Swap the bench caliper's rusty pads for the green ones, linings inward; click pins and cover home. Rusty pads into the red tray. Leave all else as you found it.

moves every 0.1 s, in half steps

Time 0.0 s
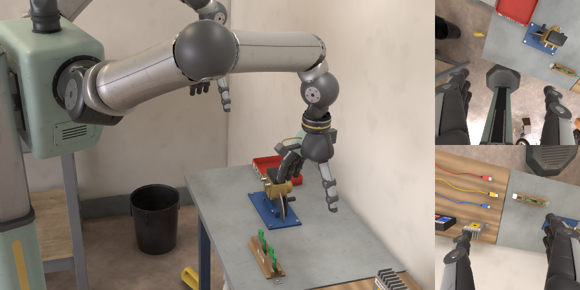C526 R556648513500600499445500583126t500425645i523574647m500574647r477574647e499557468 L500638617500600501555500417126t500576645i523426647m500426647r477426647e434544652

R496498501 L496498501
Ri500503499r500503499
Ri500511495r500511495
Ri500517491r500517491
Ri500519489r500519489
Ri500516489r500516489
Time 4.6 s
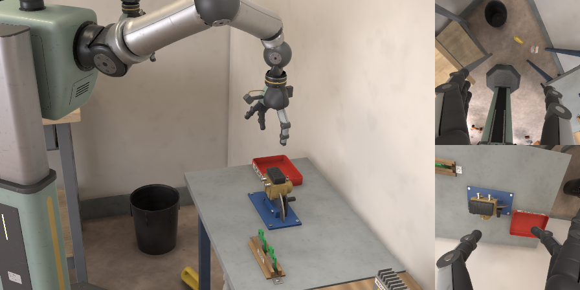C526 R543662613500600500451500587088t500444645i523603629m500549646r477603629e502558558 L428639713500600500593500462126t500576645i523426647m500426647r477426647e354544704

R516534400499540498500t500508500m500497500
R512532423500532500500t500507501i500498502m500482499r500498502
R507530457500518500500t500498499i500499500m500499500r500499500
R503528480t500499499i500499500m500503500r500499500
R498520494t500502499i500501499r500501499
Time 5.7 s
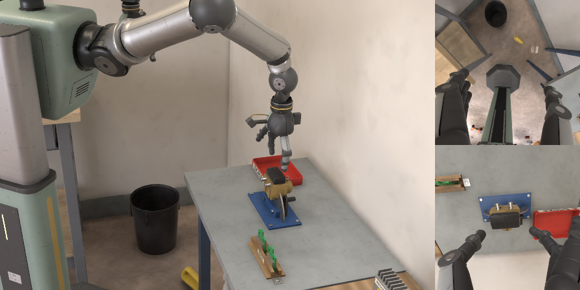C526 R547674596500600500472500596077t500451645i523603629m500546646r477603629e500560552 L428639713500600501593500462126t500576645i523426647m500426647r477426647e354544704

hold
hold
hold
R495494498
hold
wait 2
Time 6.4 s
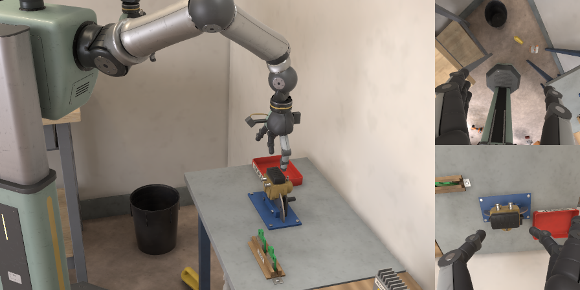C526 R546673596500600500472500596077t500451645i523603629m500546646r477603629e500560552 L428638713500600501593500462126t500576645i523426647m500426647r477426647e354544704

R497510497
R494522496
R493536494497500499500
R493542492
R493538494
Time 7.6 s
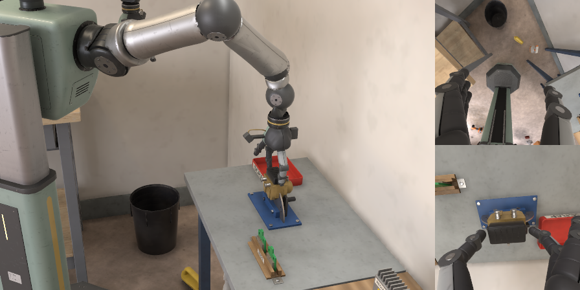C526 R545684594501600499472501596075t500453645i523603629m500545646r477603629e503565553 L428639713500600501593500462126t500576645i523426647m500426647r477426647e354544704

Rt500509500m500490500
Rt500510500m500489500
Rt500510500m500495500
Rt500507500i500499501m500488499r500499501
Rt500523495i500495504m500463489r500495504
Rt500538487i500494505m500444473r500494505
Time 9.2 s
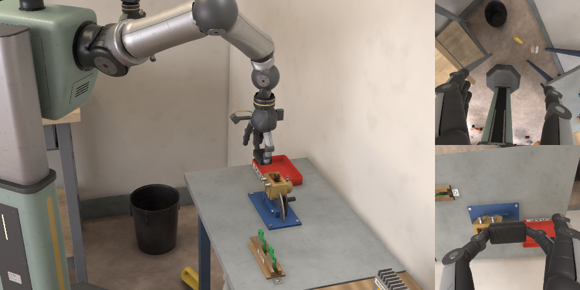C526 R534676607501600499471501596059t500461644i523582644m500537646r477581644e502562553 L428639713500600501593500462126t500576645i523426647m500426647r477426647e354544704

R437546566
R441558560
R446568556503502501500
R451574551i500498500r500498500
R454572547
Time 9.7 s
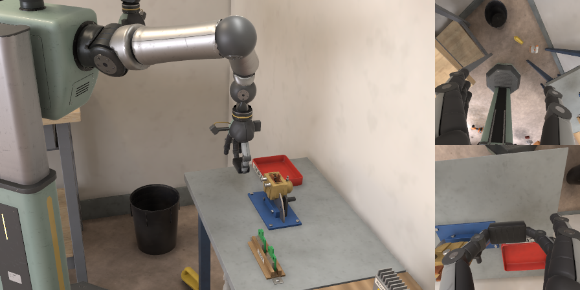C526 R520694623500600499472501596059t500461644i523579645m500537646r477579645e513578561 L428639713500600501593500462126t500576645i523426647m500426647r477426647e354544704

R457572544i500498501r500498501
R468562533
R477548519
R488536509
R494530500
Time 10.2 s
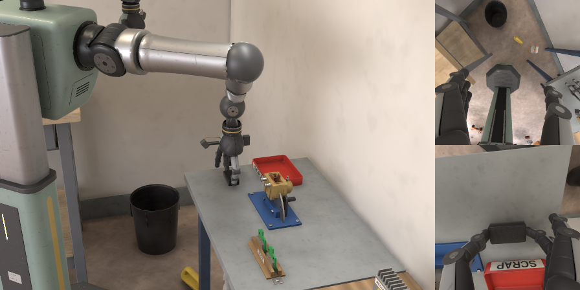C526 R514709629500600500472500596059t500461644i523578645m500537646r477578645e518596568 L428639713500600501593500462126t500576645i523426647m500426647r477426647e354544704

R497520497
R499508498
hold
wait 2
Rt500535490i500501499m500445476r500501499
Rt500521498i500508496m500459490r500508496
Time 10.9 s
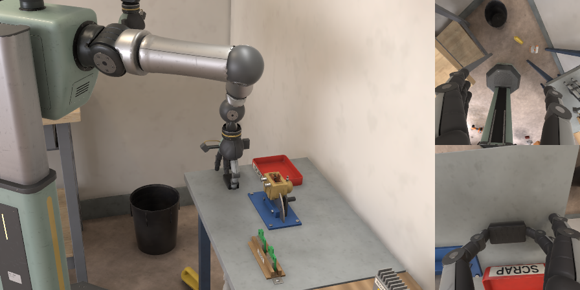C526 R514711629500600500472500596059t500460645i523578645m500537647r477578645e518598569 L428639713500600501593500462126t500576645i523426647m500426647r477426647e354544704

Rt500495506i500514492m500496505r500514492
Rt500472502i500520487m500526503r500520487
Rt500467498i500518487m500537498r500518487
Rt500474497i500511491r500511491
Rt500488497i500505496m500518496r500505496
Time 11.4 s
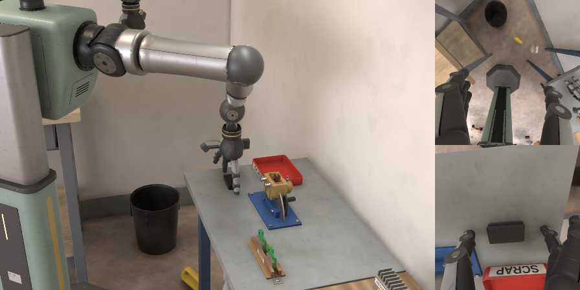C526 R514711629500600500472500596124t500428647i523601630m500570648r477601630e518598569 L428639713500600501593500462126t500576645i523426647m500426647r477426647e354544704

Rt500493498m500507498
Rt500495498
R497494499t500501499m500497500
R497492499t500507499m500493499
R497486499t500510499m500491499
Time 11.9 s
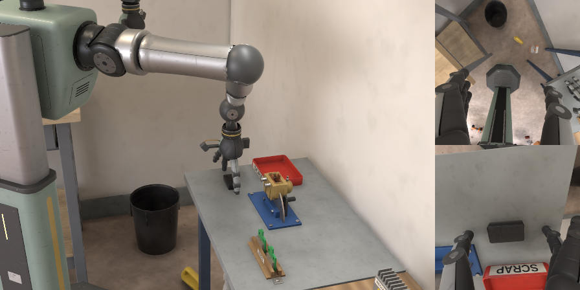C526 R514710629500600500472500596120t500430646i523602629m500568647r477602629e518597569 L428639713500600501593500462126t500576645i523426647m500426647r477426647e354544704

R499480498t500510499m500490499
R500472496t500509499m500490500
R501466491t500508500m500490500
R504464482503500501500t500507500m500489500
R508464471507500502500t500506500m500489500
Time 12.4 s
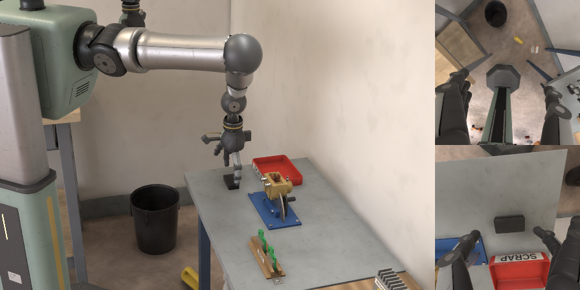C526 R515704627500600500472500596095t500441645i523602629m500554646r477602629e517590566 L428639713500600501593500462126t500576645i523426647m500426647r477426647e354544704

R514466463511500502500t500507500m500489498
R515466456514500503500t500507499m500489493
R516466451515500505500t500508500m500489489
R518466451514500503500t500509499m500489487
R520464450514500503500t500509496m500490491
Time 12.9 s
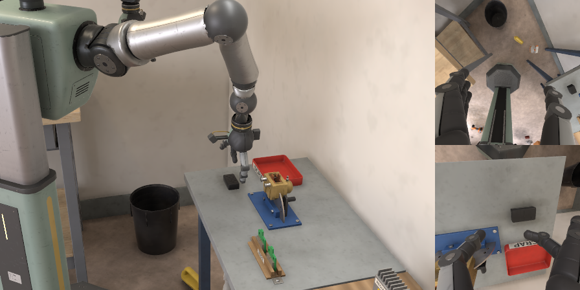C526 R520695616497599512472487595066t500451645i523602629m500535636r477602629e507568558 L428638713500600501593500462126t500576645i523426647m500426647r477426647e354544704

R520466450512500504500t500509492m500490495e460458466
R520466450512500504500t500509489m500490498
R519468448515500505500t500509487m500490499
R519470448517500504500t500509491m500495500
R520472445517500504500t500508495m500495500
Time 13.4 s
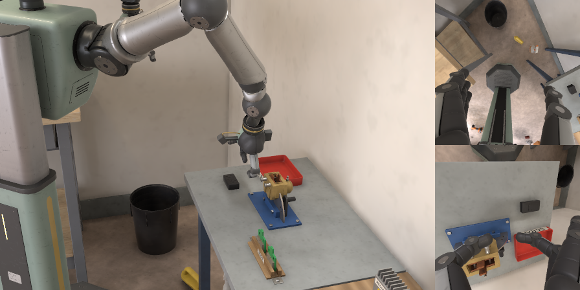C526 R526685601493596527473472592035t500468629i523602629m500521631r477602629e496558549 L428639713500600501593500462126t500576645i523426647m500426647r477426647e354544704

R520478445519500506500t500507498m500496500
R520488450519500506500t500506500
R515498456517500504500t500507501
R513506461514500503500
R508512471510500503500t500505500
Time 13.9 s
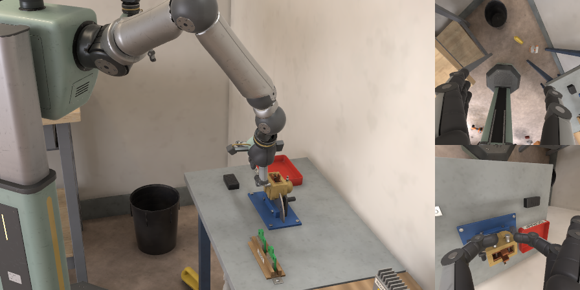C526 R531684589488590542475457587023t500477629i523602629m500517630r477602629e491558543 L428638713500600501593500462126t500576645i523426647m500426647r477426647e354544704

R506516481507500502500t500504500
R501518487507500502500t500504500
R501516491t500503498i500498501m500493497r500498501
R500512496504500500500t500501499i500500499m500500501r500500499
R499510496t500501500i500501499m500501501r500501499
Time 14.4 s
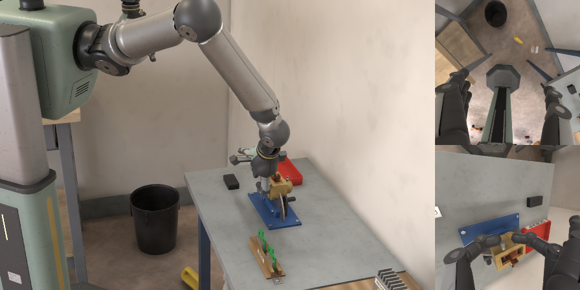C526 R532688587487588546475452584016t500481628i523601630m500514629r477601630e493563542 L428639713500600501593500462126t500576645i523426647m500426647r477426647e354544704

R497508497
R497506499502500499500
R499504498m500501500
R499502498
R497502499
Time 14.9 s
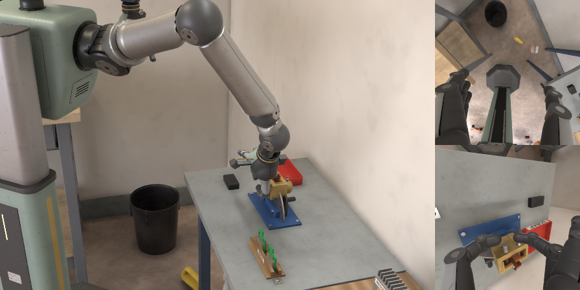C526 R532691587487587547475451584018t500481629i523603629m500517631r477603629e493564542 L428639713500600501593500462126t500576645i523426647m500426647r477426647e354544704

R497502499501500502500
hold
hold
hold
hold
R504504500
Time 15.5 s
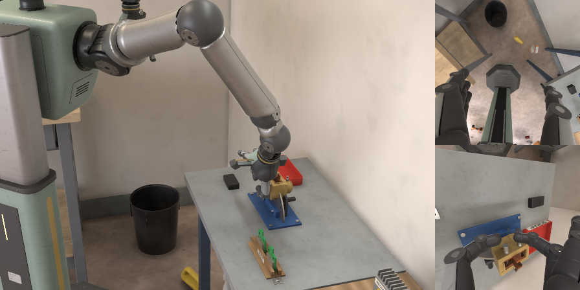C526 R532691587486587547476451584018t500481629i523603629m500517631r477603629e494565542 L428638713500600501593500462126t500576645i523426647m500426647r477426647e354544704

R513508501502500499500
R520508503
R523506504
R519504506
R515500505
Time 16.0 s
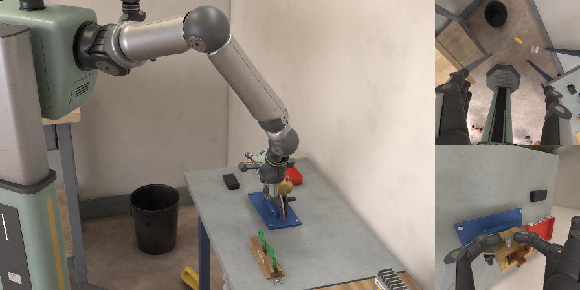C526 R538693588486587548476450583018t500481629i523603629m500517631r477603629e497569543 L428639713500600501593500462126t500576645i523426647m500426647r477426647e354544704

R507498502
hold
R497498499
hold
Rt500502500m500498500
Rt500505500m500495500
Rm500495500
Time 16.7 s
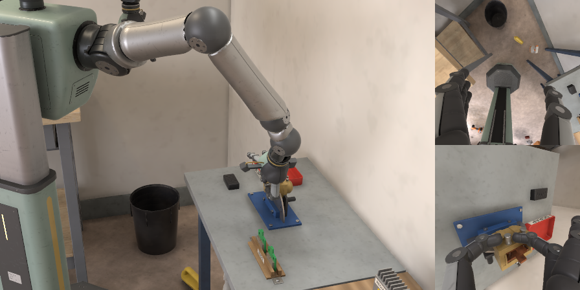C526 R539693588486587548476450583013t500484629i523603629m500514631r477603629e498569543 L428639713500600501593500462126t500576645i523426647m500426647r477426647e354544704

Rt500504500m500495500
Rt500504500m500495500
Rm500500499
Rt500502498i500499501m500493496r500499501
Rt500511491i500495504m500479485r500495504
Rt500518485i500494505m500469474r500494505
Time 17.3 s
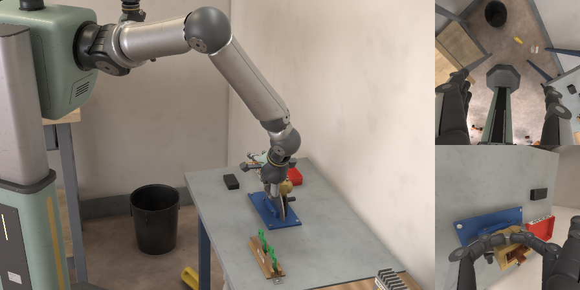C526 R539693588486587548476450583005t500487628i523601630m500510630r477601630e498569543 L428639713500600501593500462126t500576645i523426647m500426647r477426647e354544704

Rt500520484i500494505m500468471r500494505
Rt500521485i500494505m500468472r500494505
R490496495i500494505r500494505
R480496492i500493505r500493505
R471498490t500520484i500493504m500467470r500493504
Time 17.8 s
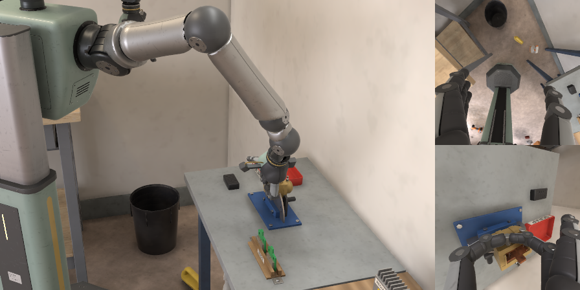C526 R538693588487587548475450583003t500489628i523592638m500509630r477592638e497569543 L428639713500600501593501462126t500576645i523426647m500426647r477426647e354544704

R463498488i500494504r500494504
R456498486i500494504r500494504
R451498484i500494503r500494503
R451500482i500497501r500497501
R456508480495500498500
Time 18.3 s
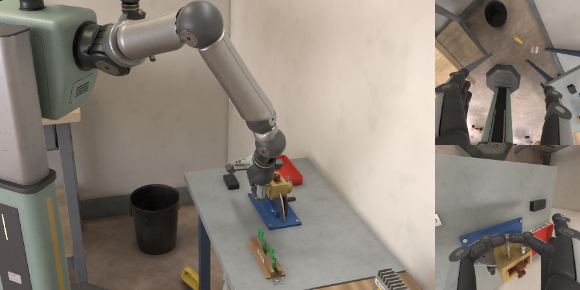C526 R528693585486587548476450583003t500489628i523582643m500509630r477582643e493565541 L428638713500600501593500462126t500576645i523426647m500426647r477426647e354544704

R467532470481500494500i500497501r500497501
R477556455469500490500i500495502r500495502
R480568452462500489500
R481566454464500490500
R486552467474500493500
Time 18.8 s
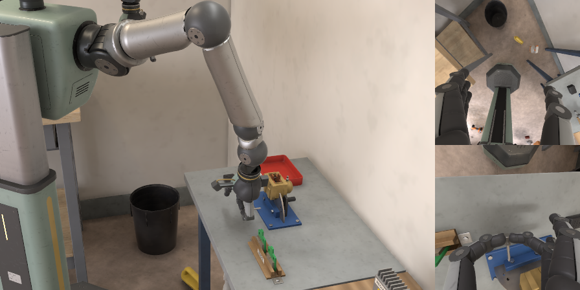C526 R522708574494597523473476593003t500489628i523578645m500509630r477578645e498567545 L428639713500600501593500462126t500576645i523426647m500426647r477426647e354544704

R491538482486500497500
R495530491495500498500
R497522497
R497512499
R498504501
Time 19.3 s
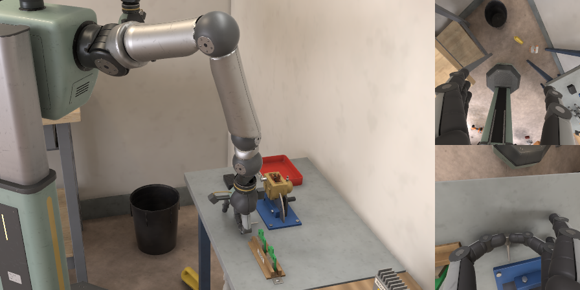C526 R521716571495598517472483594003t500489628i523578645m500509630r477578645e502573548 L428638713500600501593500462126t500576645i523426647m500426647r477426647e354544704

hold
hold
Rt500516488m500473479
Rt500506496m500489494
R497500499t500499500m500499500
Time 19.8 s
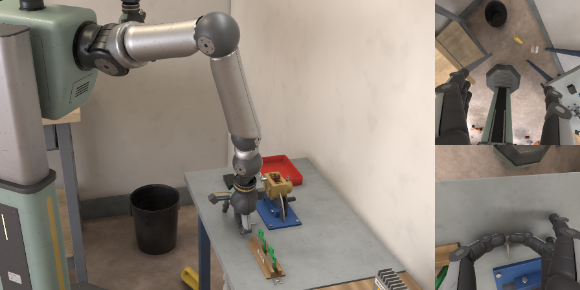C526 R521717571495598517472482594004t500488628i523578645m500509631r477578645e503573548 L428639713500600501593500462126t500576645i523426647m500426647r477426647e354544704

Rm500501500
Rt500499500
R497498499t500499500m500500499
R497490499t500496500m500502499
R498480501t500493500i500508496m500506499r500508496
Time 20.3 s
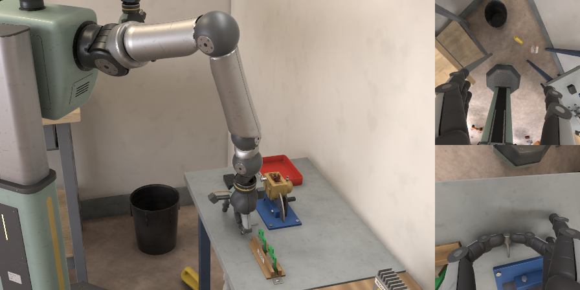C526 R521715571495598517472483594009t500485628i523578645m500512630r477578645e502572548 L428639713500600501593500462126t500576645i523426647m500426647r477426647e354544704

R502462510t500494501i500514493m500506500r500514493
R508446522t500497501i500514492r500514492
R520436548i500513491r500513491e482470496
R529434572i500511491r500511491e489478500
R529438577i500509493r500509493
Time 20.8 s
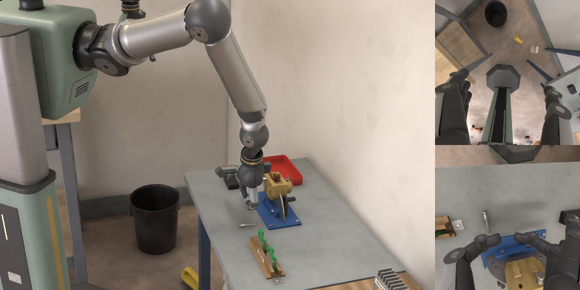C526 R526700584496598517472483594019t500481629i523598632m500517630r477598632e498565547 L428638713500600501593500462126t500576645i523426647m500426647r477426647e354544704

R525448561
R517462545
R509474529
R504484516
R504490509
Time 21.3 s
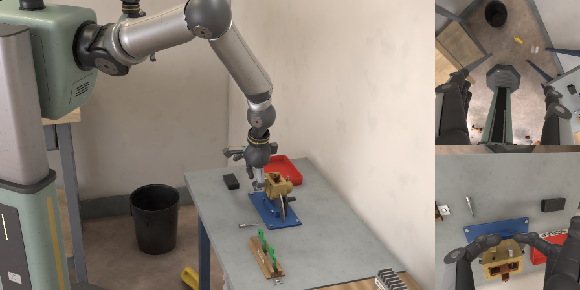C526 R530693593495598517472483594019t500481629i523602629m500517630r477602629e498562548 L428639713500600501593500462126t500576645i523426647m500426647r477426647e354544704

R502494506
R500496504
hold
hold
hold
R504500500500498500500
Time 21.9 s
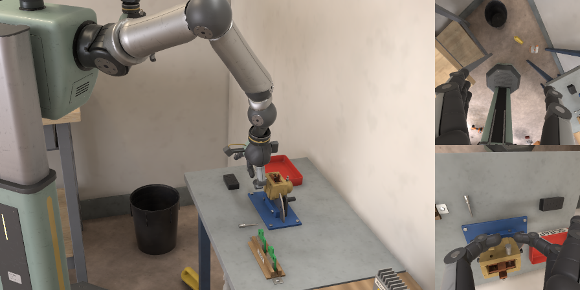C526 R530692594495598517472483594019t500481629i523602629m500517630r477602629e498562548 L428639713500600501593500462126t500576645i523426647m500426647r477426647e354544704

R513500506
R518502508
R520500508
R517500506
R514498503
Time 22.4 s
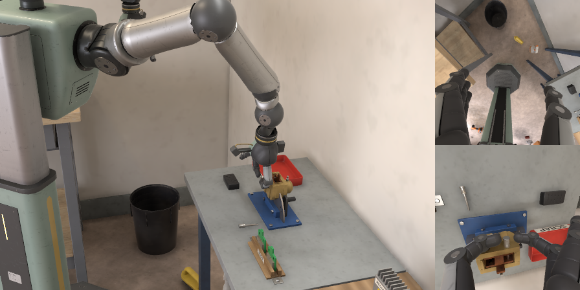C526 R535693596495598517471482594019t500481629i523602629m500517630r477602629e501565550 L428639713500600501593500462126t500576645i523426647m500426647r477426647e354544704

R507498502
hold
hold
hold
Rt500504500m500497500
Rt500505500m500495500
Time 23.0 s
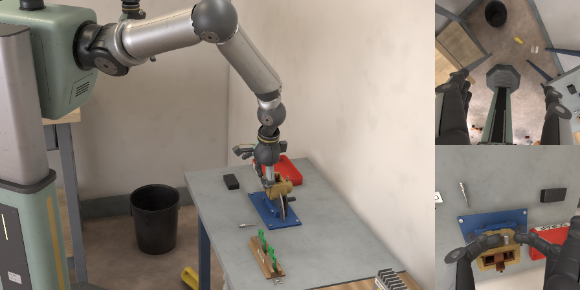C526 R537693596495598517471483594018t500482629i523602629m500517630r477602629e501565550 L428638713500600501593500462126t500576645i523426647m500426647r477426647e354544704

hold
Rt500504500m500495500
Rt500498500m500495500
R497498499t500498500m500495500
Rt500499500m500499500
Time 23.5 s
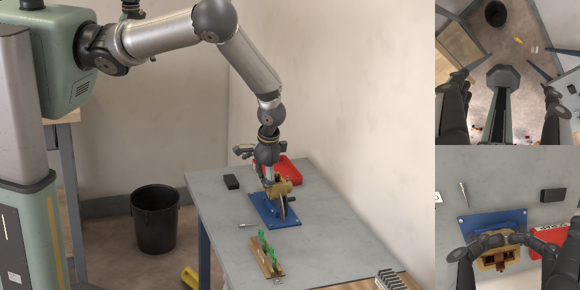C526 R537693596495598517471482594008t500484629i523602629m500510631r477602629e501565550 L428639713500600501593500462126t500576645i523426647m500426647r477426647e354544704

Rt500509495i500498502m500487492r500498502
Rt500518488i500494505m500476480r500494505
Rt500523482m500469470
R492498496t500521484i500494505m500470471r500494505
R485496495t500522484i500494505m500468470r500494505
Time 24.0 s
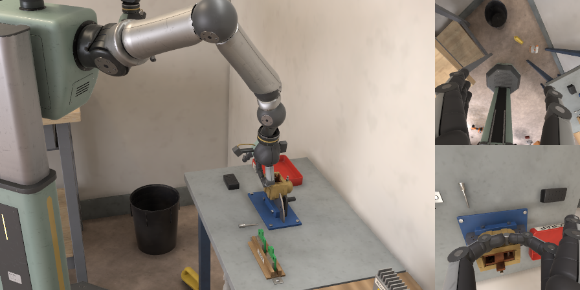C526 R537693596495598517471482594004t500487628i523597634m500509630r477597634e501565550 L428639713500600501593500462126t500576645i523426647m500426647r477426647e354544704

R476496492i500493505r500493505
R467498491m500467469
R459498488i500496502m500467468r500496502
R455498487i500495503r500495503
R449500485i500494503r500494503
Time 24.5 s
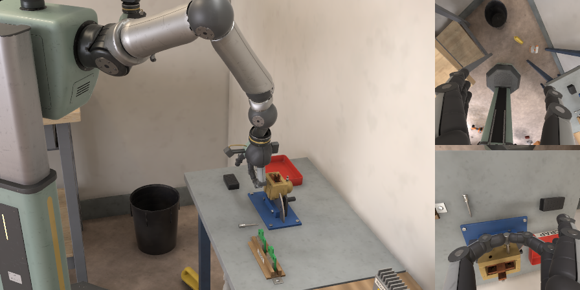C526 R531693594495598517471483594004t500488628i523588640m500509631r477588640e499563548 L428639713500600501593500462126t500576645i523426647m500426647r477426647e354544704

R449500485i500494503r500494503
R456518485
R462544484i500495502r500495502
R468564484i500495502r500495502
R468572484
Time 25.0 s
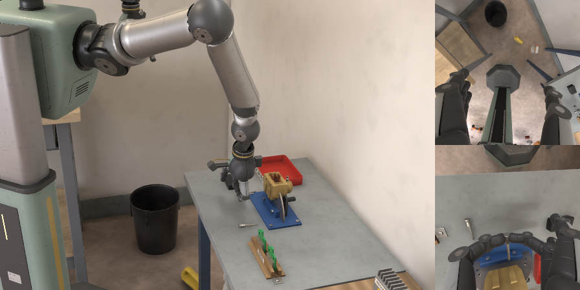C526 R520702590495598517471483594004t500488628i523580644m500509631r477580644e499565548 L428639713500600501593500462126t500576645i523426647m500426647r477426647e355544704

R474562486
R482546492
R490532495
R497526497
R497518499
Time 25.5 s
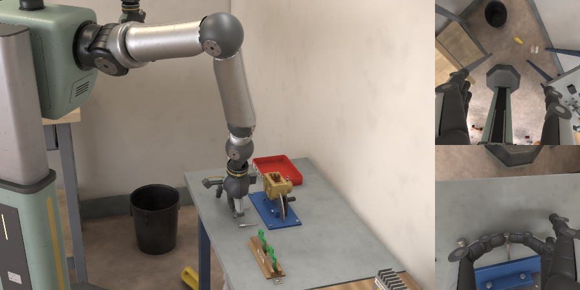C526 R516715588495598517471483594004t500488628i523578645m500509631r477578645e505574550 L428638713500600501593500462126t500576645i523426647m500426647r477426647e354544704

hold
hold
hold
R497498499t500517489m500472477
Rt500506497m500489494
R499500498t500499500m500499500
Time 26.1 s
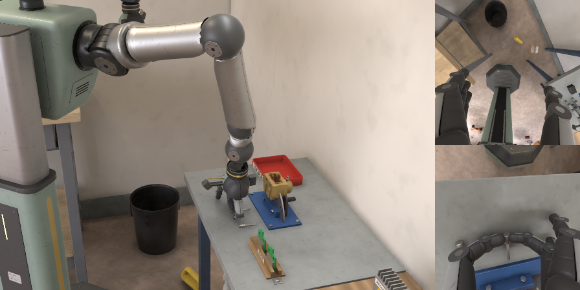C526 R516716588495598517471483594004t500487628i523578645m500509631r477578645e505575551 L428638713500600501593500462126t500576645i523426647m500426647r477426647e354544704

Rm500501500
R497498499
R497496499t500499500m500501500
R497490499t500497499m500503499
R500478500t500493499i500508496m500508499r500508496
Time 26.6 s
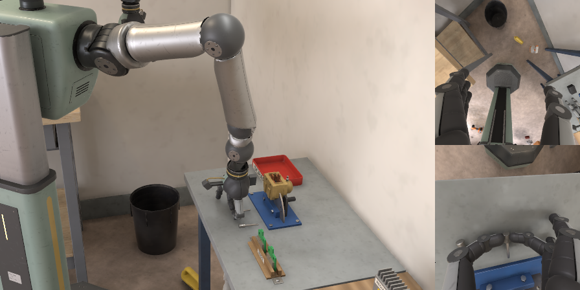C526 R516715588495598517471483594008t500485628i523578645m500511631r477578645e505574551 L428639713500600501593500462126t500576645i523426647m500426647r477426647e354544704

R505456502497500499500t500491500i500513493m500510499r500513493
R514434503496500500500t500493501i500514492m500508500r500514492
R535412508493500498500t500496501i500513492r500513492e467452487
R556396513490500495500i500510493r500510493
R572398516486500497500i500509493r500509493
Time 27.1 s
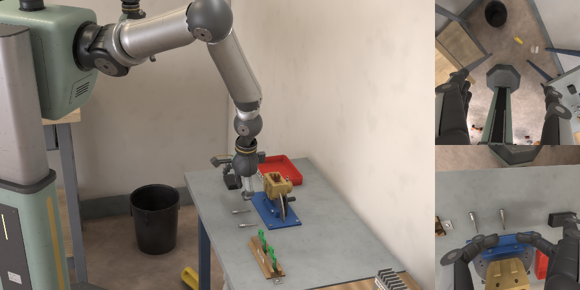C526 R524696590497599512471488595026t500477628i523596634m500521630r477596634e498563548 L428639713500600501593500462126t500576645i523426647m500426647r477426647e354544704

R584410518486500497500
R584438520488500496500
R572468516490500497500
R555484511493500498500i500501499r500501499
R534494506
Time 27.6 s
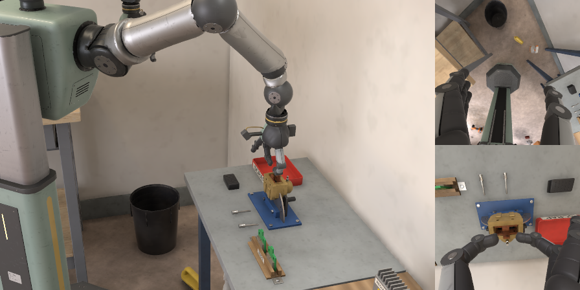C526 R543682594499600502471498596027t500477629i523602630m500521630r477602630e501561554 L428639713500600501593500462126t500576645i523426647m500426647r477426647e354544704

R520496503497500499500
R511498502
R506498500
R503498501499500498500
hold
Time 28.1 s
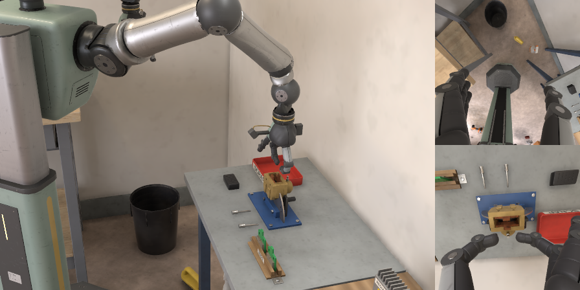C526 R548682595500600500471500596027t500477629i523602629m500521630r477602629e503563556 L428638713500600501593500462126t500576645i523426647m500426647r477426647e354544704

hold
R497498499
hold
R497500499
R497514499
R497528497
R497534497
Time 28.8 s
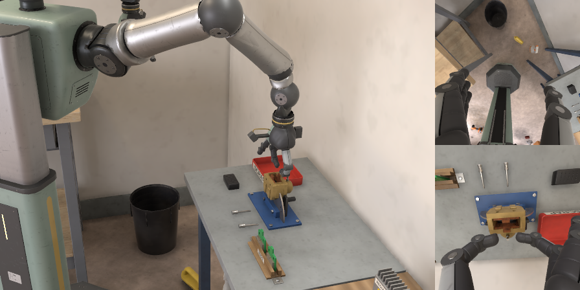C526 R548684595500600500471500596027t500477629i523602629m500521630r477602629e505565556 L428638713500600501593500462126t500576645i523426647m500426647r477426647e354544704

R497528499
R496516500
hold
hold
hold
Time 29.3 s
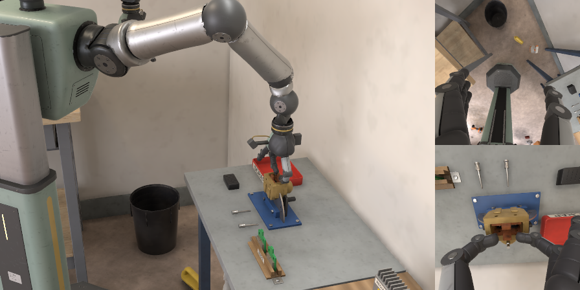C526 R548689595500600500471500596027t500477629i523602629m500521630r477602629e506567557 L428639713500600501593500462126t500576645i523426647m500426647r477426647e354544704

Rt500502500m500498500
Rt500505500m500495500
hold
Rt500504500m500495500
Rt500503500m500495500
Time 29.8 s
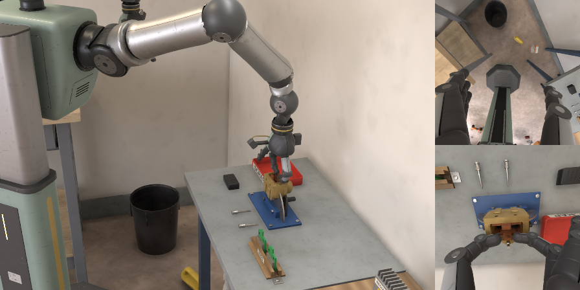C526 R548689595500600500471500596017t500481629i523602629m500515631r477602629e506567557 L428639713500600501593500462126t500576645i523426647m500426647r477426647e354544704

Rt500503500m500495500
Rt500503500m500495500
Rt500504500m500495500
Rt500501499m500496498
Rt500506496i500495504m500489493r500495504
Rt500510493i500494505m500483488r500494505
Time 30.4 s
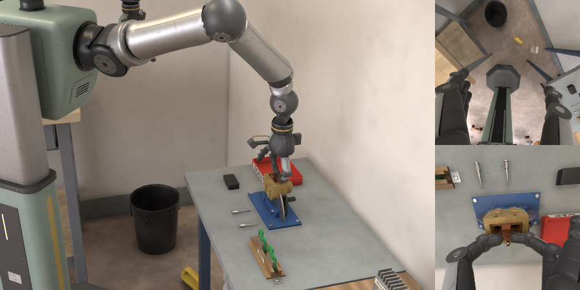C526 R548689595500600500471500596009t500484629i523600631m500511630r477600631e506567557 L428639713500600501593500462126t500576645i523426647m500426647r477426647e354544704

Rt500511493i500494505m500482488r500494505
R497494499t500512493i500494505m500481488r500494505
R497482499i500494505r500494505
R499466498i500493505r500493505
R499446498i500493504r500493504
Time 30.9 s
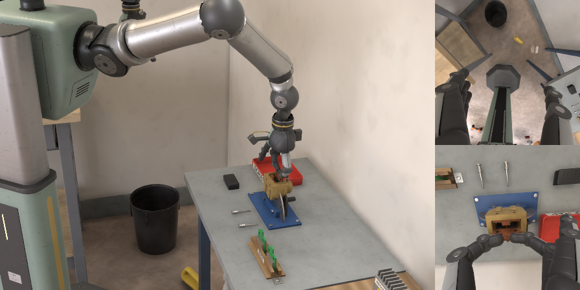C526 R548685595500600500471500596009t500485628i523591639m500511630r477591639e505565556 L428639713500600501593500462126t500576645i523426647m500426647r477426647e354544704

R497430499i500494504r500494504
R498426501i500494504r500494504
R500434511499500498500i500494503r500494503
R500460540502500493500i500497501r500497501
R501488570503500490500
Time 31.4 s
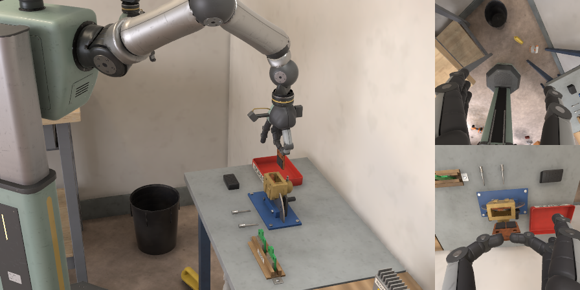C526 R549670599503600500471500596009t500485628i523582643m500511630r477582643e500557555 L428638713500600501593500462126t500576645i523426647m500426647r477426647e354544704

R504516597505500485500i500497501r500497501
R504536614506500481500i500495502r500495502
R503546616507500478500
R504552614508500476500
R503556612508500476500
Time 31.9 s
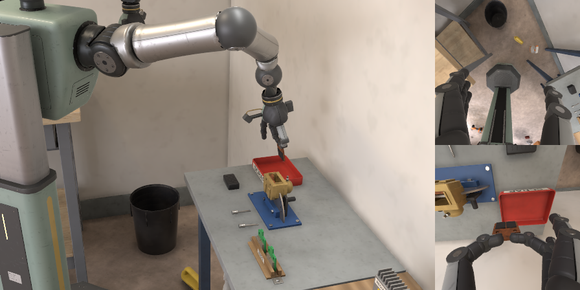C526 R551682632522597506471501596009t500485628i523578645m500511630r477578645e512574564 L428639713500600501593500462126t500576645i523426647m500426647r477426647e354544704

R503558610509500478500
R503556599508500480500
R501558583506500481500
R500562551
R499560520
